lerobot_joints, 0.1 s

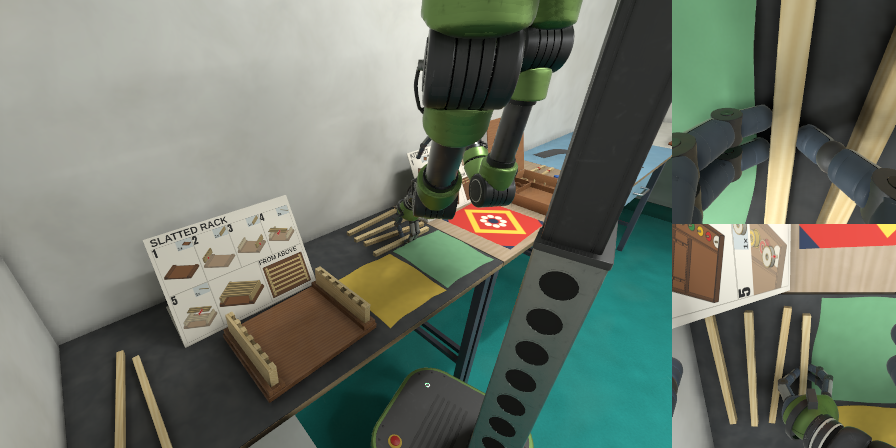R joints 47 0 131 23 -96 153, 369 -468 274, 0 0 -100, -98 18 0, 126, tips 0 -75 146, 12 74 147, -12 74 147. L joints -65 29 46 -38 -52 -113, 376 -285 18, 0 0 -100, 96 -27 0, 14, tips 0 16 146, 12 -15 147, -12 -15 147. Torso joints 716. Base. Camera -91 756 734, 53 -68 -51, -80 -60 -2
{"right_j1.pos": 47.0, "right_j2.pos": -0.4, "right_j3.pos": 131.4, "right_j4.pos": 22.9, "right_j5.pos": -96.3, "right_j6.pos": 152.9, "right_grip.pos": 100, "right_thumb_x.pos": 0.0, "right_thumb_y.pos": -74.9, "right_thumb_z.pos": 145.6, "right_index_x.pos": 11.5, "right_index_y.pos": 73.7, "right_index_z.pos": 146.7, "right_middle_x.pos": -11.5, "right_middle_y.pos": 73.7, "right_middle_z.pos": 146.7, "left_j1.pos": -64.8, "left_j2.pos": 28.8, "left_j3.pos": 46.0, "left_j4.pos": -37.6, "left_j5.pos": -52.3, "left_j6.pos": -113.4, "left_grip.pos": 11, "left_thumb_x.pos": 0.0, "left_thumb_y.pos": 15.6, "left_thumb_z.pos": 146.1, "left_index_x.pos": 11.5, "left_index_y.pos": -15.4, "left_index_z.pos": 146.9, "left_middle_x.pos": -11.5, "left_middle_y.pos": -15.3, "left_middle_z.pos": 146.8, "t1.pos": 715.9, "forward.pos": 0.0, "left.pos": 0.0, "turn_left.pos": 0.0}

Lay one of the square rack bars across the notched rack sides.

{"right_j1.pos": 47.0, "right_j2.pos": -0.4, "right_j3.pos": 131.4, "right_j4.pos": 22.9, "right_j5.pos": -96.3, "right_j6.pos": 152.9, "right_grip.pos": 100, "right_thumb_x.pos": 0.0, "right_thumb_y.pos": -74.8, "right_thumb_z.pos": 145.6, "right_index_x.pos": 11.5, "right_index_y.pos": 73.6, "right_index_z.pos": 146.8, "right_middle_x.pos": -11.5, "right_middle_y.pos": 73.6, "right_middle_z.pos": 146.8, "left_j1.pos": -64.8, "left_j2.pos": 28.8, "left_j3.pos": 45.9, "left_j4.pos": -37.6, "left_j5.pos": -52.3, "left_j6.pos": -113.4, "left_grip.pos": 0, "left_thumb_x.pos": 0.0, "left_thumb_y.pos": 3.0, "left_thumb_z.pos": 140.5, "left_index_x.pos": 11.5, "left_index_y.pos": -5.8, "left_index_z.pos": 143.4, "left_middle_x.pos": -11.5, "left_middle_y.pos": -7.2, "left_middle_z.pos": 143.2, "t1.pos": 715.9, "forward.pos": 0.0, "left.pos": -0.1, "turn_left.pos": 0.0}
